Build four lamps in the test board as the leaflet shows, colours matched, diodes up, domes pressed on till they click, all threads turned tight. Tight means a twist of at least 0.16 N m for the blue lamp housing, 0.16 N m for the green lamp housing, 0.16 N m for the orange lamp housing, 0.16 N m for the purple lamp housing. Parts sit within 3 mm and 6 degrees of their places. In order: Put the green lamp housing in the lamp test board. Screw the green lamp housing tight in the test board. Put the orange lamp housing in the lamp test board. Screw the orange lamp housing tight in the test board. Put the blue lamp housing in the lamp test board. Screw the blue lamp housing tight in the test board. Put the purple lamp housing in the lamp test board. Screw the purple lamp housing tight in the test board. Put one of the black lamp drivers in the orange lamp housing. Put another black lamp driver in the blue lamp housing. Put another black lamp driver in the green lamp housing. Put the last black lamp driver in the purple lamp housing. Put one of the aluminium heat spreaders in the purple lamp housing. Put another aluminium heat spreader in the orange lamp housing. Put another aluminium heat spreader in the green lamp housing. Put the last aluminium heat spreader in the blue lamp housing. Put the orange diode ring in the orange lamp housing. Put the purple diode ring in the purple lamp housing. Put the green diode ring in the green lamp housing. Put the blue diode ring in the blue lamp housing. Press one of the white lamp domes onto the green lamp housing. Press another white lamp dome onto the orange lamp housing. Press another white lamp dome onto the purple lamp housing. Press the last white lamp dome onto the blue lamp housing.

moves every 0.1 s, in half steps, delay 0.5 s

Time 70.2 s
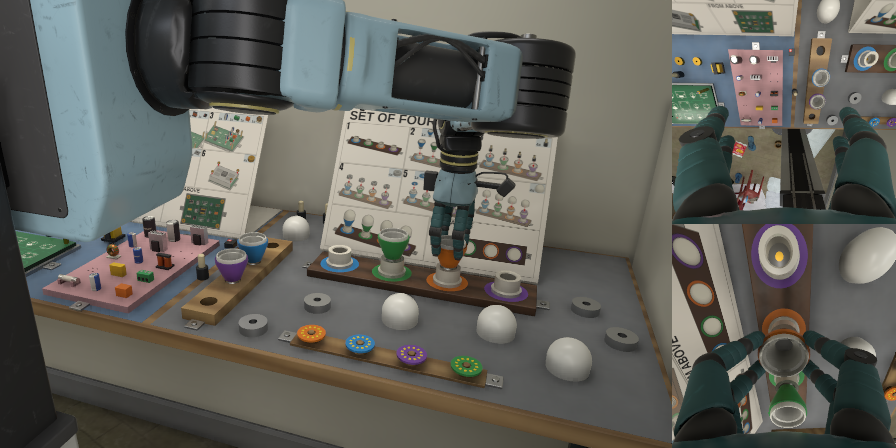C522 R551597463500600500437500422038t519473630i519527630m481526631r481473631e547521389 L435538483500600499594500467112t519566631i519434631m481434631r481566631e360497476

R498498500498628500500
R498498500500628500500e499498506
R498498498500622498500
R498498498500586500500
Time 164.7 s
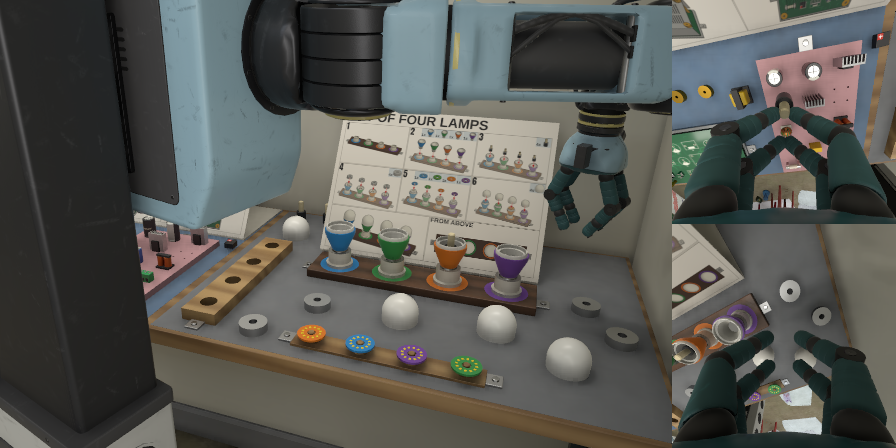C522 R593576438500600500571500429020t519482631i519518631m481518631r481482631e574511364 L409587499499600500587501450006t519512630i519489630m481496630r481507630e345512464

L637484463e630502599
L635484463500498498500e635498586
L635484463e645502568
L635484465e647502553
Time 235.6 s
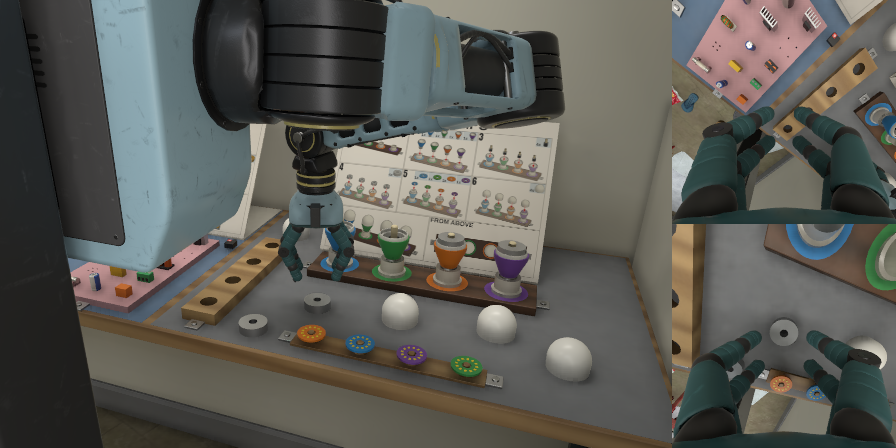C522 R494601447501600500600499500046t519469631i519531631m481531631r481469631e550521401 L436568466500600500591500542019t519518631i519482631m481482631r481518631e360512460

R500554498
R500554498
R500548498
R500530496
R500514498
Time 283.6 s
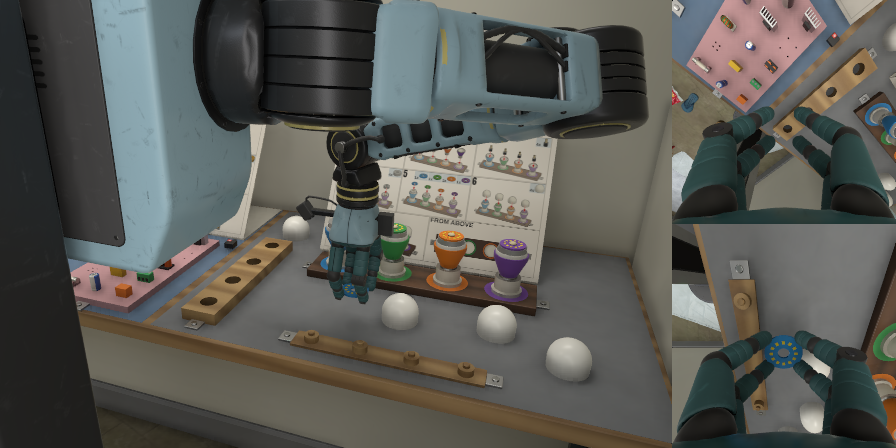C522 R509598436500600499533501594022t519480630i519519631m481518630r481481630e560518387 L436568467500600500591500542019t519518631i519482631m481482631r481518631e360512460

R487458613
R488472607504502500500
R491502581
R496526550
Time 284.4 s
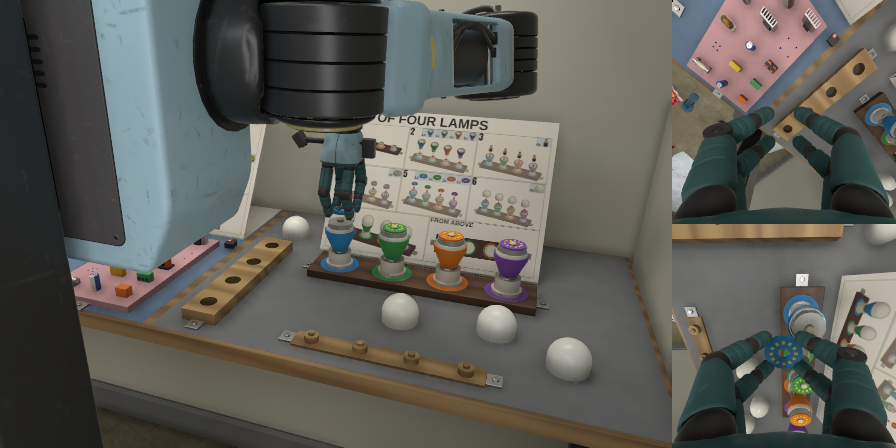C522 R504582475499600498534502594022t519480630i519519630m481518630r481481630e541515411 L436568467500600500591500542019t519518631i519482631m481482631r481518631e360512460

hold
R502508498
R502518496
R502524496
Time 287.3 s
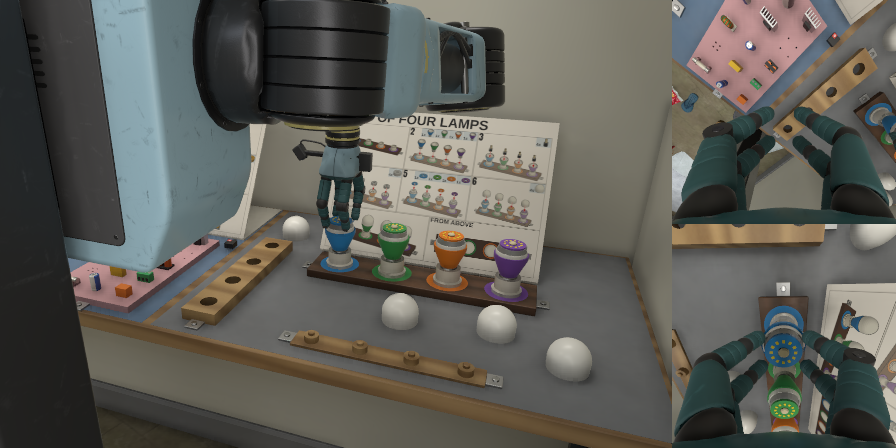C522 R504590480500600500534500594037t519473630i519527631m481526631r481473631e538519412 L436568467500600500591500542019t519518631i519482631m481482631r481518631e360512460

R558518394498500500500i500509500r500491500
R560530392m500504500
R560530392
R558534394
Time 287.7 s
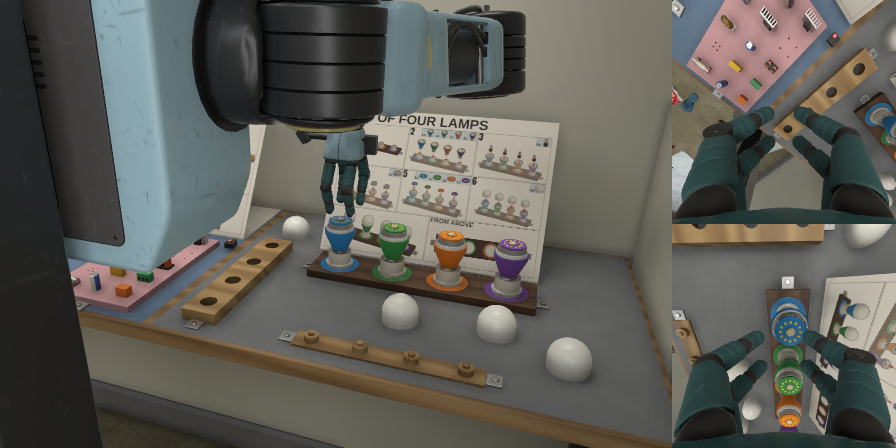C522 R508581473500600501534499594047t519468630i519531631m481531631r481469631e546513407 L436568467500600500591500542019t519518631i519482631m481482631r481518631e360513460

R556544398t500499501
R548556409
R536560434
R521556460
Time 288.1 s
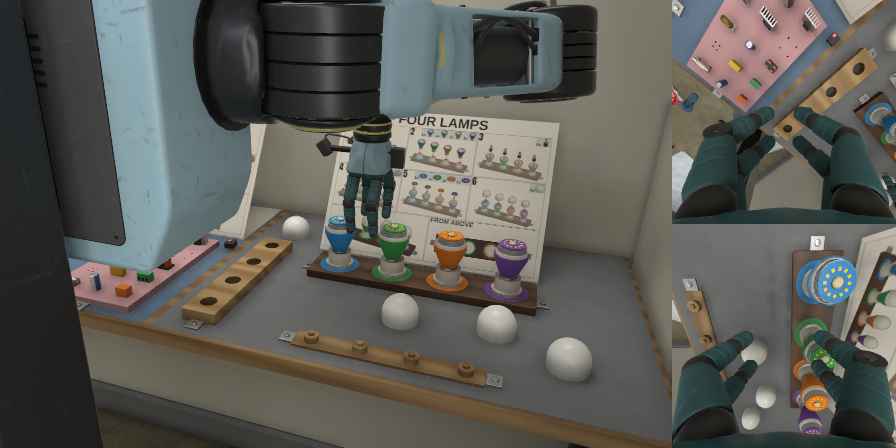C522 R518585455500600501534499594063t519460630i519540631m481540631r481460631e558514391 L436568466500600500591500542019t519518631i519482631m481482631r481518631e360512460

R508538483
hold
R498504498
hold
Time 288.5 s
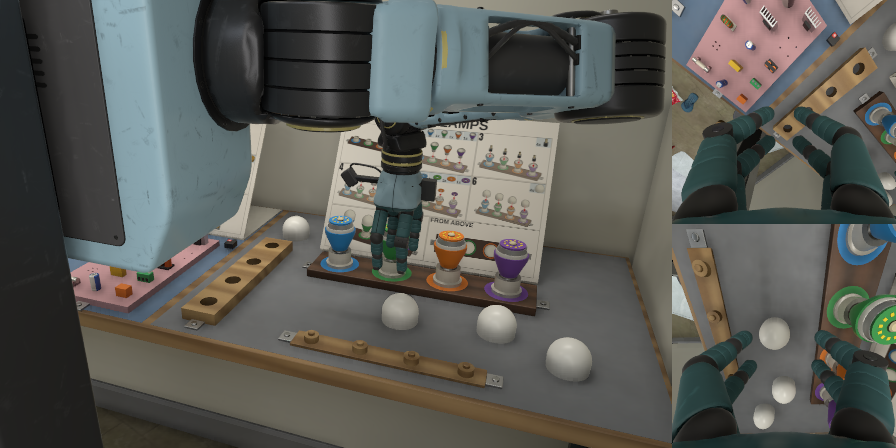C522 R527594440500600501534499594064t519459631i519540631m481540631r481460631e564516376 L436568466500600500591500542019t519518631i519482631m481482631r481518631e360512460

hold
hold
R498516496
R497536494
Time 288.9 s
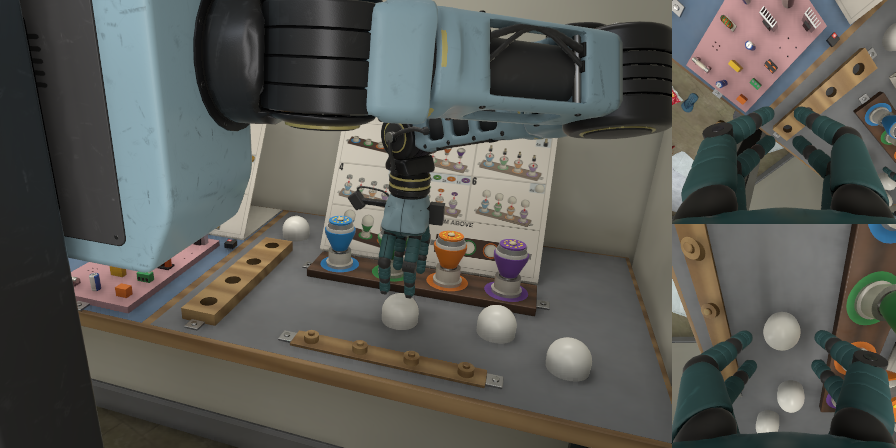C522 R528599438500600500534500594064t519459631i519540631m481540631r481460631e564518375 L436568467500600500591500542019t519518631i519482631m481482631r481518631e360512460

R497554494
R496560496
R498560496
R500552498
R498534498
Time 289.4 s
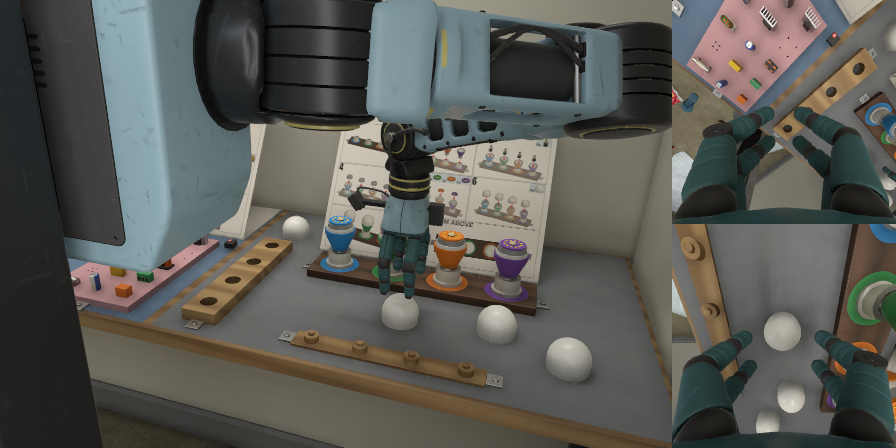C522 R528601437500600500534500594064t519459631i519540631m481540631r481460631e564519376 L436568466500600500591500542019t519518631i519482631m481482631r481518631e360512460

hold
hold
Rt500506500i500494500m500494500r500506500
Rt500512500i500488500m500488500r500512500
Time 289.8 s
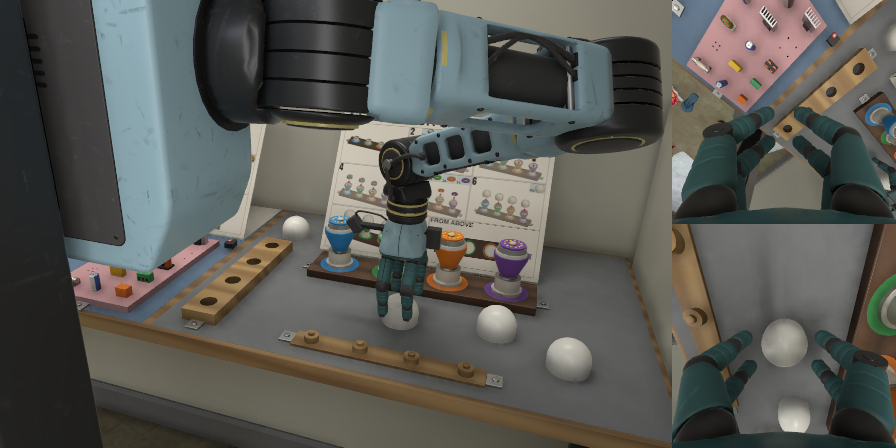C522 R528611437500600499534501594064t519459631i519540631m481540631r481460631e563523378 L436568466500600500591500542019t519518631i519482631m481482631r481518631e360512460

Ri500488500m500488500r500512500
Rt500501500i500498500m500498500r500502500
Rt500506498i500490498m500490498r500510498
Rt500513497i500480495m500480495r500520495
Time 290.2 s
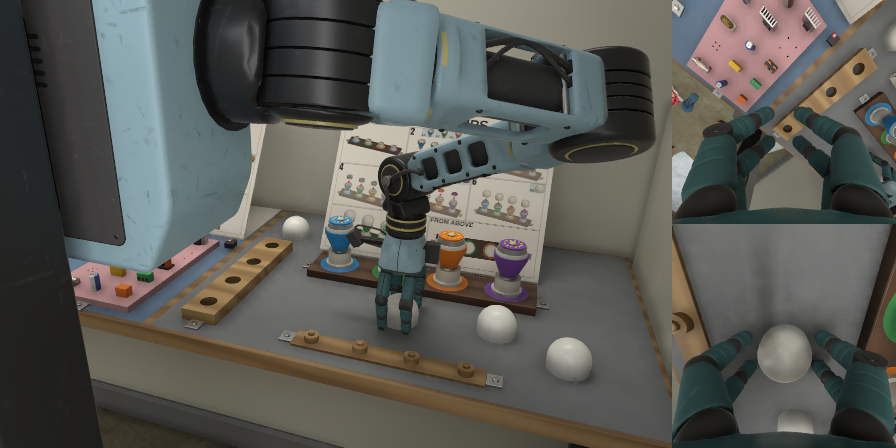C522 R528614437500600500534500594064t519459631i519540631m481540631r481460631e562524378 L436568466500600500591500542019t519518631i519482631m481482631r481518631e360512460

Rt500522494i500469490m500469490r500531490
Ri500471490r500529490
Rt500518495
hold
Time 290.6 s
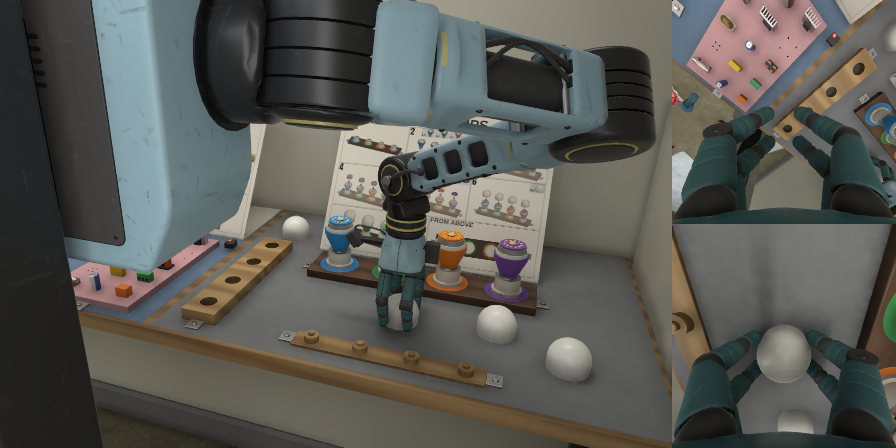C522 R528614437500600500534500594046t519468631i519531631m481531631r481469631e562524378 L436568466500600500591500542019t519518631i519482631m481482631r481518631e360512460

hold
R500474498t499516495e502484502
R500444498
R498408500
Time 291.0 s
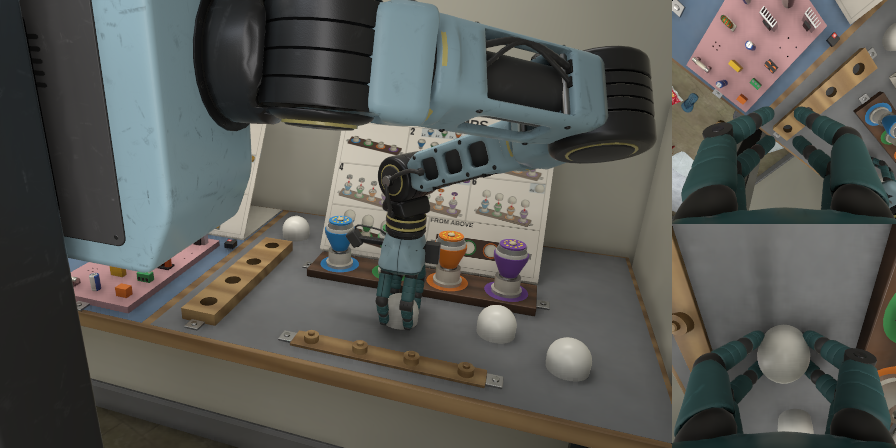C522 R528614437500600500534500594036t519474630i519526631m481526630r481473630e562524378 L436568466500600500591500542019t519518631i519482631m481482631r481518631e360512460

R498386502
R497382524
R498392550
R499418584
R498444610
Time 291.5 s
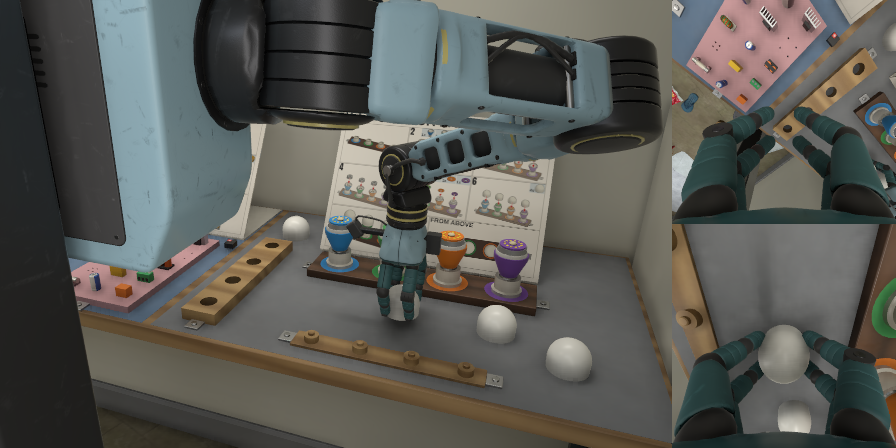C522 R528604437500600500534500594036t519474630i519526630m481526630r481474630e564520376 L436568466500600500591500542019t519518631i519482631m481482631r481518631e360512460

R498462625
R496472626
R496490604
R498506576
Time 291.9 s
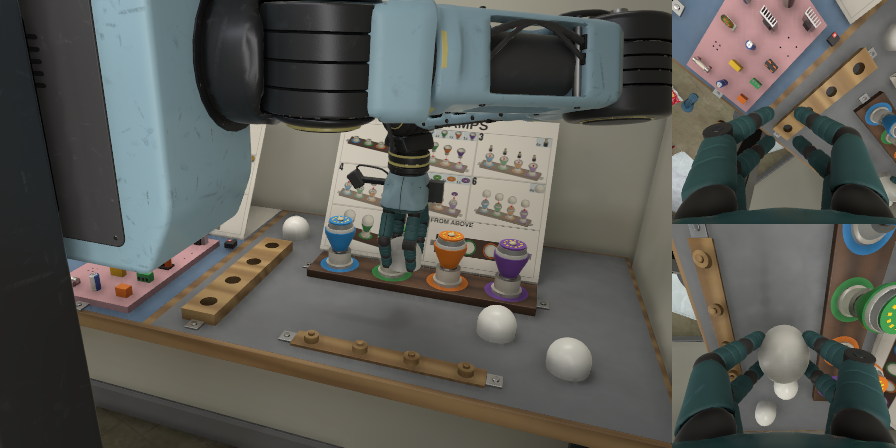C522 R528587444500600500534500594036t518474630i519526631m481526630r481474630e563514379 L436568466500600500591500542019t519518631i519482631m481482631r481518631e360512460

R500512540
hold
R500502504
hold
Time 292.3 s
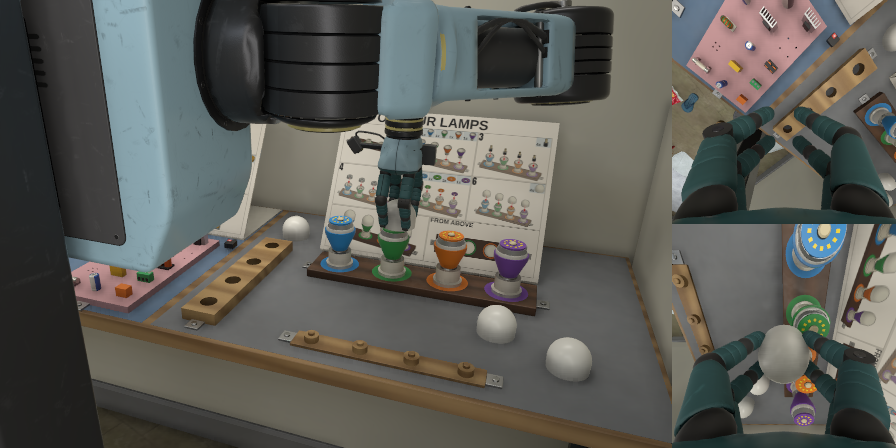C522 R528582466499600499534501594036t518474630i519526631m481526630r481474630e555514395 L436568467500600500591500542019t519518631i519482631m481482631r481518631e360512460

hold
hold
hold
hold
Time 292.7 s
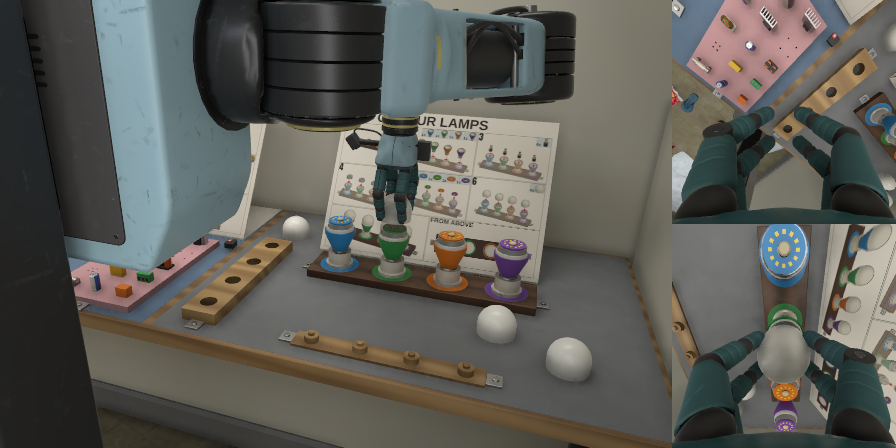C522 R528584471500600499534501594038t519473630i519527631m481527631r481473631e552515400 L436568466500600500591500542019t519518631i519482631m481482631r481518631e360512460

R500510496
R500520498
R500530498
R500532498
R500534496e496508504
R500530498502498498500
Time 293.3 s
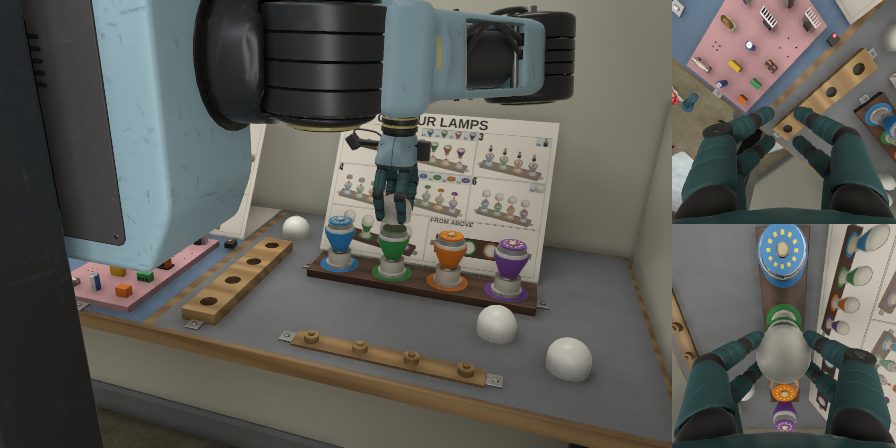C522 R528584471500600500534500594039t519472630i519527631m481527631r481472631e552515400 L436568466500600500591500542019t519518631i519482631m481482631r481518631e360512460

R498524498
R498520498
R500520498500500500500
R500522498
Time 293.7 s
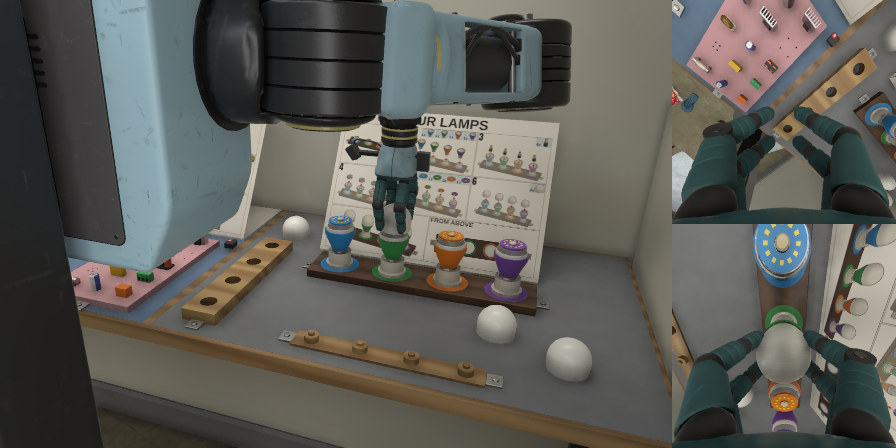C522 R528591471500600500534500594039t519472630i519527631m481527631r481472631e551517400 L436568466500600500591500542019t519518631i519482631m481482631r481518631e360512460

R500522498
hold
hold
R500512498
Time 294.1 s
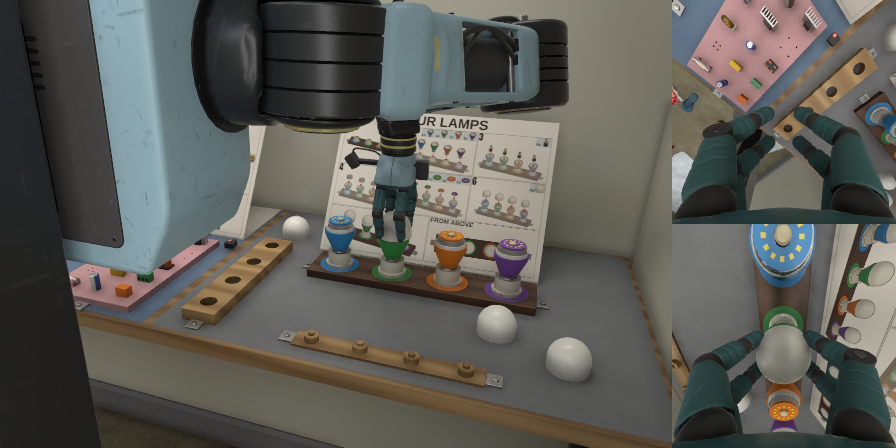C522 R528592471501600501533499594039t519472630i519527631m481527631r481472631e551518401 L436568466500600500591500542019t519518631i519482631m481482631r481518631e360513460

R500502498
R500496498
R500492498
hold
R500492498
hold
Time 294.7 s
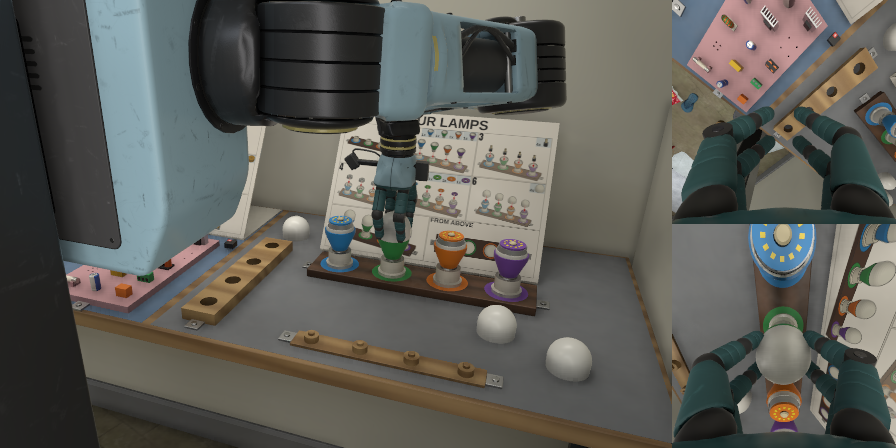C522 R528592471501600501533499594039t519472630i519527631m481527631r481472630e551518401 L436568466500600500591500542019t519518631i519482631m481482631r481518631e360513460

hold
Rt500509498i500486496m500486496r500515496
Rt500501500i500501500m500501500r500501500
Rt500498500i500502500m500502500r500498500
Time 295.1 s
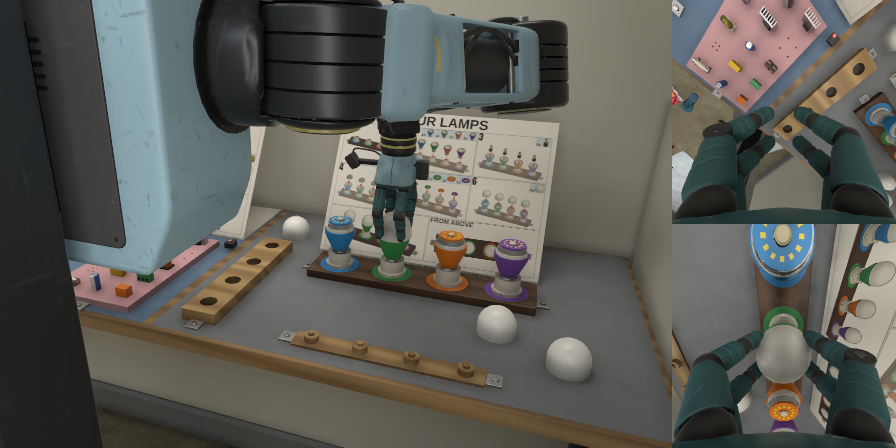C522 R528592471501600500533500594039t519472630i519527631m481527631r481472631e551517400 L436568467500600500591500542019t519518631i519482631m481482631r481518631e360513460

Rt500496500i500504500m500504500r500496500
Rt500493500i500508500m500508500r500493500
Rt499492500i500509500m500509500r500493500
Rt499495500i500506500m500506500
Rr500498500
hold
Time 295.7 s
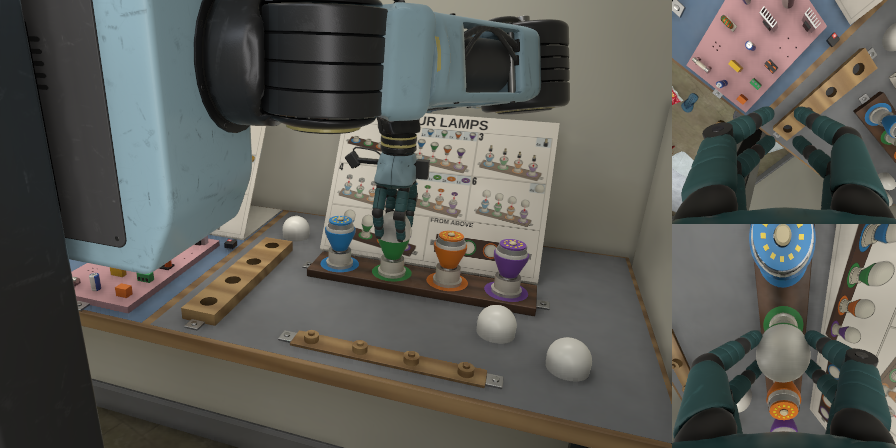C522 R528592471501600500533499594045t519469630i519530631m481530631r481469631e551517400 L436568466500600500591500542019t519518631i519482631m481482631r481518631e360513460

hold
R498476496
R500452496
R508426487
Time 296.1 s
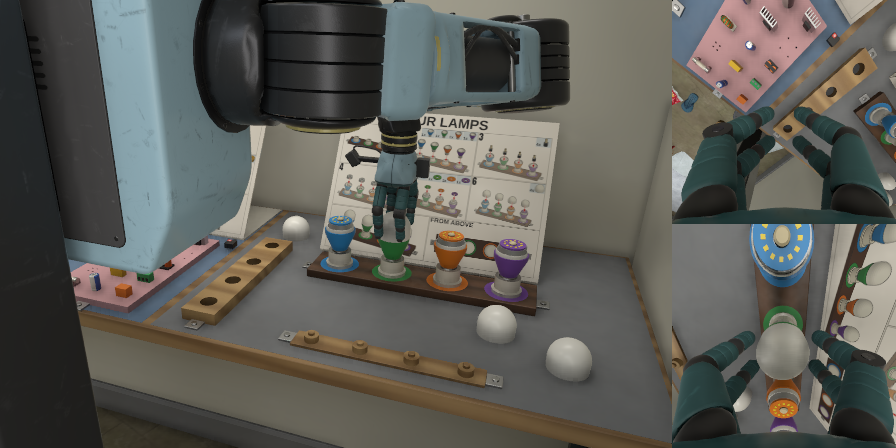C522 R528591471501600500533500594059t518462630i519537631m481537631r481463631e551517400 L436568466500600500591500542019t519518631i519482631m481482631r481518631e360513460

R521418472t500498500i500503500m500503500r500497500
R542444446
R561482424
R574514410
R579528404
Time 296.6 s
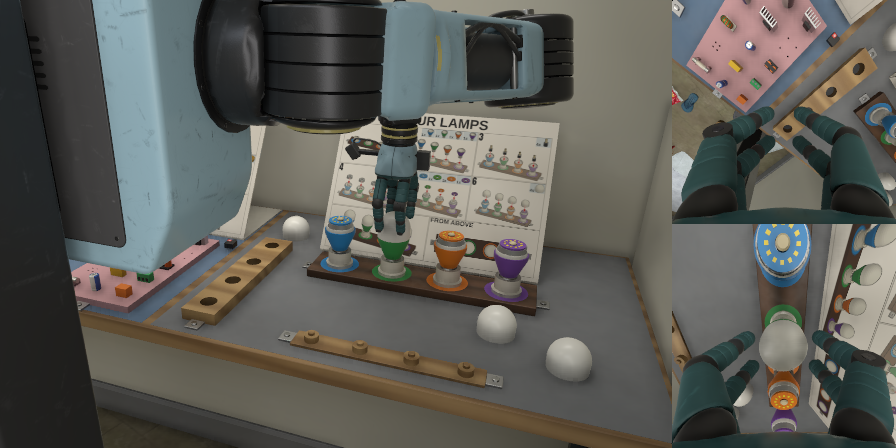C522 R528585471501600501533499594059t518462630i519537631m481537631r481463631e553514399 L436568467500600500591500542019t519518631i519482631m481482631r481518631e360513460

R579532404
R577532404
R575532406
R575534406
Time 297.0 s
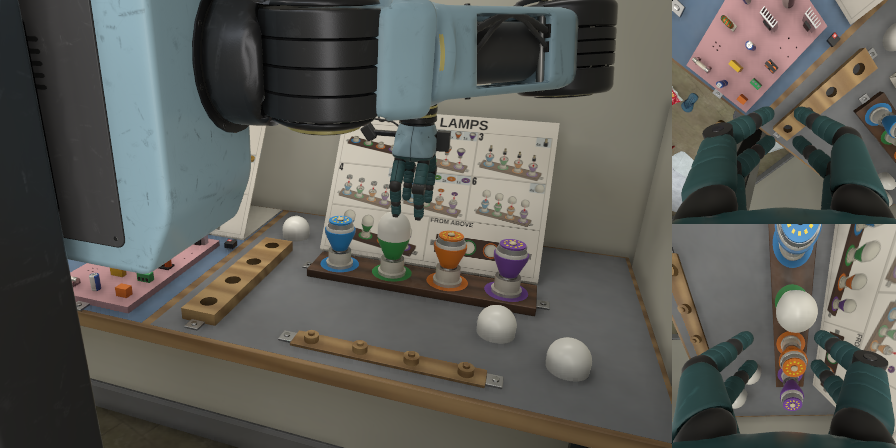C522 R537579460501600501533499594063t518461630i519540631m481539631r481461631e560512387 L436568466500600500591500542019t519518631i519482631m481482631r481518631e360513460

R572546411
R565556421
R546560445
R526556467
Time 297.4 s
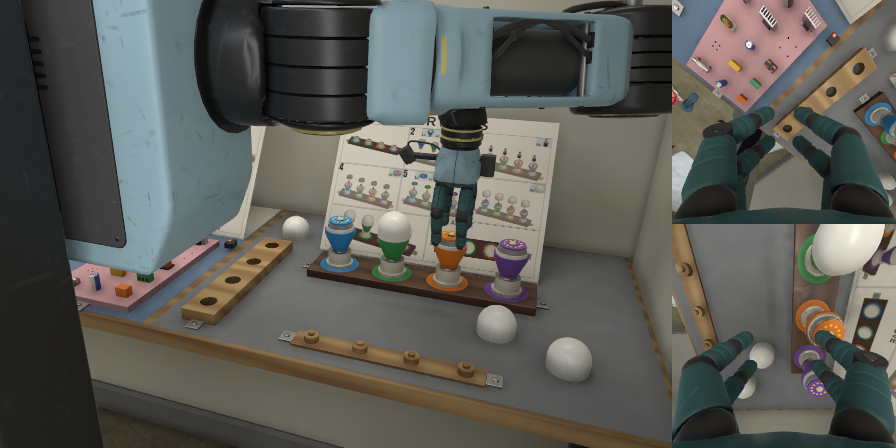C522 R551585444501600501533499594063t518461630i519540631m481539631r481460631e566514369 L436568466500600500591500542019t519518631i519482631m481482631r481518631e360513460

R510538485498500500500
R501518494
Re501492506
hold
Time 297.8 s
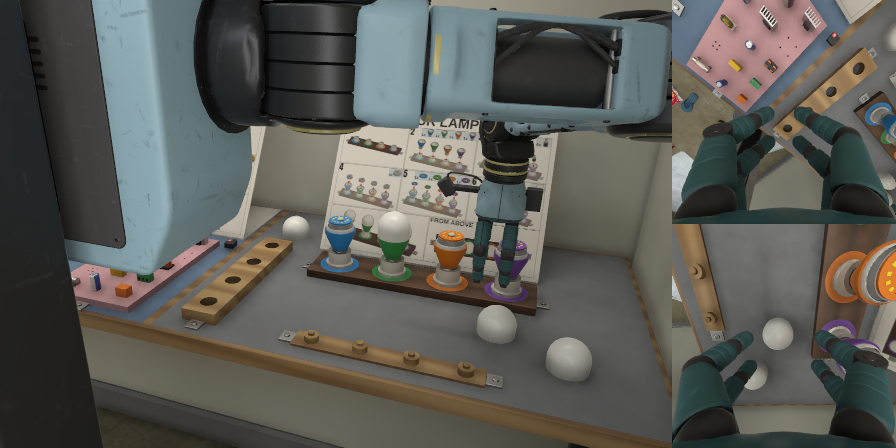C522 R563594430500600501533499594063t518461630i519540631m481540631r481460631e567515357 L436568466500600500591500542019t519518631i519482631m481482631r481518631e360513460

R498498498
hold
hold
hold
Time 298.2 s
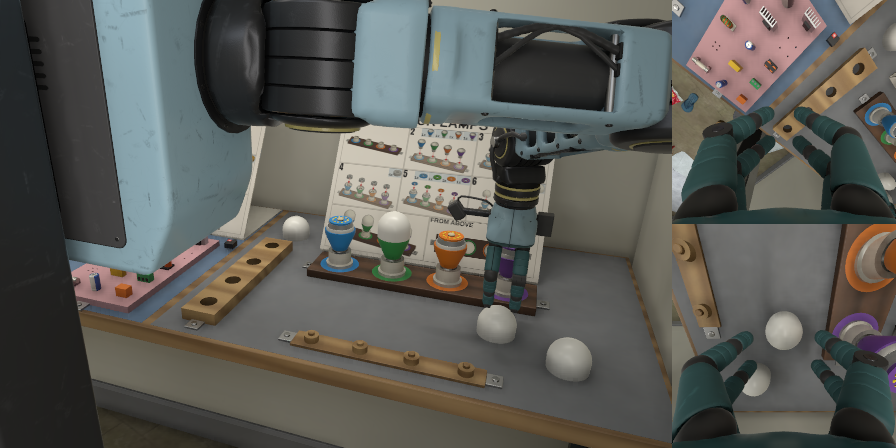C522 R564599428500600500533500594063t518461630i519540631m481540631r481460631e567516357 L436568466500600500591500542019t519518631i519482631m481482631r481518631e360513460

hold
R496498500
R496498502
hold
R498498500
hold
